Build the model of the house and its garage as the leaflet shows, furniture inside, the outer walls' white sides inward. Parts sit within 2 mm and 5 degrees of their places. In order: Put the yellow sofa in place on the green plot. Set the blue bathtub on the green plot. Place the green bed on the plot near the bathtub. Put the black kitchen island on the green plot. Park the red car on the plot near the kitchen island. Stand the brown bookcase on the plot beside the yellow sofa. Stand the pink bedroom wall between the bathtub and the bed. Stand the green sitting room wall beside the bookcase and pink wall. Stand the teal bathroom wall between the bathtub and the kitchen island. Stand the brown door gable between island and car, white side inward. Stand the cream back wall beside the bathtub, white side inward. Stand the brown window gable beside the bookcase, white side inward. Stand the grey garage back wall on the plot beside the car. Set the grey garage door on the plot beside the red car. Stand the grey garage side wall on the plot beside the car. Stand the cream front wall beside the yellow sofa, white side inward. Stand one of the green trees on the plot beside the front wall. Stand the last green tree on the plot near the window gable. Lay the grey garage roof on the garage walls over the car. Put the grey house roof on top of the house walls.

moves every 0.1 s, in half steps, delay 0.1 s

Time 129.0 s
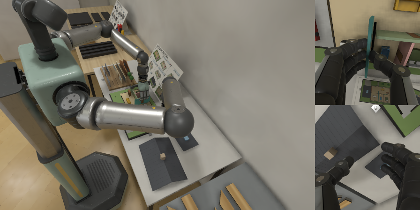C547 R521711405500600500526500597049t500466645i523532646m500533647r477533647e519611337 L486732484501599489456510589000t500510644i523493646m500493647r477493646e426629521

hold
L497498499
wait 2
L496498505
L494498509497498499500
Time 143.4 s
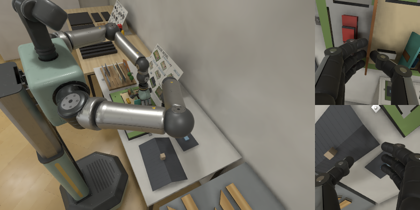C547 R521711405500600500526500597049t500466645i523532646m500533647r477533647e519611337 L490726459506599491453510588007t500514645i523490647m500490647r477489646e436627511

L480452536502514499500t500506500i500491500m500492500r500493500
L465454569500526500500t500503500i500495500e453458549
L451468595498538501500e440460554
L443482609501544502500
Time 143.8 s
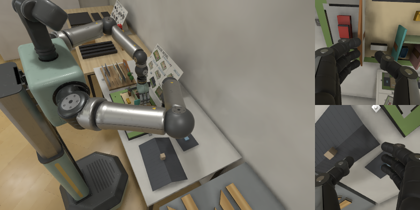C547 R521711405500600500526500597049t500466645i523532646m500533647r477533647e519611337 L488717464505600492460510591025t500522645i523480647m500479647r477480647e430620517

L442494614501546502500
L442502614501546502500
L444504613502546499500
L442506614500548500500e430488535
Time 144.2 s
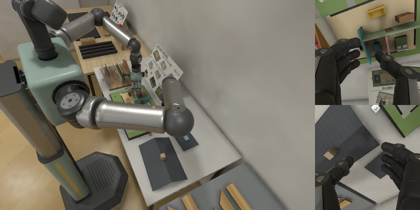C547 R520711405500600500526500597049t500466645i523532646m500533647r477533647e519611337 L474714491501600491496509600026t500523645i523479647m500479647r477479647e413615530

L444510613501548502500e440486526
L445512612503546501500e444490521
L444514613503546501500e450496517
L445514612502548499500e453502515
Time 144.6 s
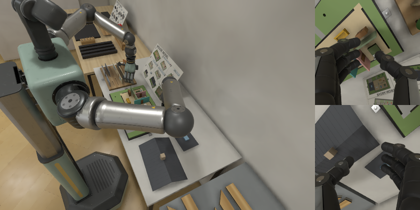C547 R520710405500600500526500597049t500466645i523532646m500533647r477533647e519611337 L461717516498600492531508595026t500523645i523479647m500479647r477479647e398612536

L447516611502548499500e459516514
L446520609503546501500e461522513
L444522613501548502500e469528510
L447522611500548500500e476526508
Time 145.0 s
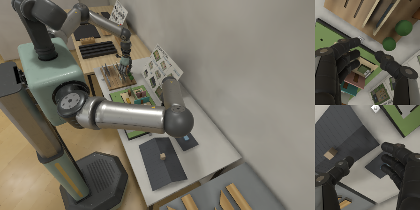C547 R520710405500600500526500597049t500466645i523532646m500533647r477533647e519611337 L451720537496600493559508581026t500523645i523479647m500479647r477479647e387615540

L450524605502544499500e484528505
L452526596502542499500
L461524574502532499500
L475520551502522499500e506522501
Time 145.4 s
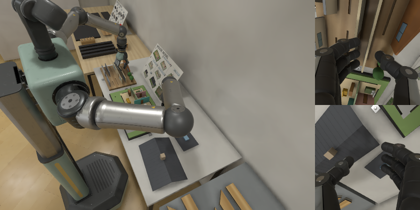C547 R520710405500600500526500597049t500466645i523532646m500533647r477533647e519611337 L438727564494600495584508553026t500523645i523479647m500479647r477479647e382620541

L489512521502512499500e504522500
L495506503
hold
hold
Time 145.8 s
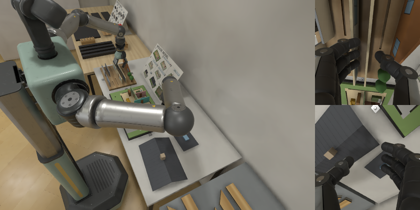C547 R520710405500600500526500597049t500466645i523532646m500533647r477533647e519610338 L434730572494600496590507544026t500523645i523479647m500479647r477479647e382623541

L501496497
hold
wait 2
L500498496
L501498494
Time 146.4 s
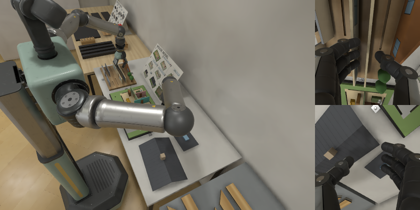C547 R520710405500600500526500597049t500466645i523532646m500533647r477533647e519610338 L434730571494600497590507544026t500523645i523479647m500479647r477479647e382623541

hold
hold
hold
L498504497501500502500t500497500i500503500m500503500r500503500
L498512497t500495500i500505500m500505500r500505500
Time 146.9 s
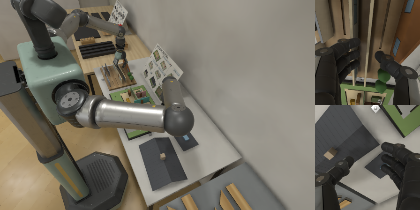C547 R520710405500600500526500597049t500466645i523532646m500533647r477533647e519610338 L435730571494600497590507544026t500523645i523479647m500479647r477479647e382623541

L498518497t500495500i500505500m500505500
L497520499t500495500i500505500m500505500r500505500
L499516498500500500500t500495500i500505500m500505500r500505500
L498510497t500495500i500505500m500505500r500505500
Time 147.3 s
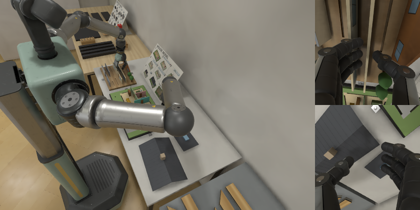C547 R520710405500600500526500597049t500466645i523532646m500533647r477533647e519610338 L435735571494600497590507544015t500517645i523485647m500484647r477485647e383626541

L499504498t500495500i500505500m500505500r500505500
L499500498t500495500i500505500m500505500r500505500
Lt500495500i500506500m500505500r500505500
Lt500495500i500506500m500505500r500505500
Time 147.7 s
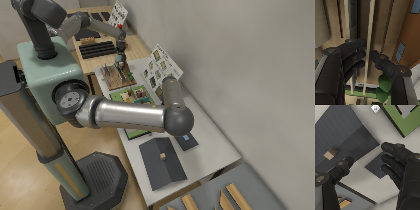C547 R520710405500600500526500597049t500466645i523532646m500533647r477533647e519610338 L435736571493600497590507544006t500513645i523490647m500489647r477489647e384626541

Lt500499500i500503500m500503500r500503500
L499494498t500492496i500504498m500504498r500504498
L497476499t500484492i500507496m500507496r500507496
L499450498t500478488i500510495m500510495r500510495
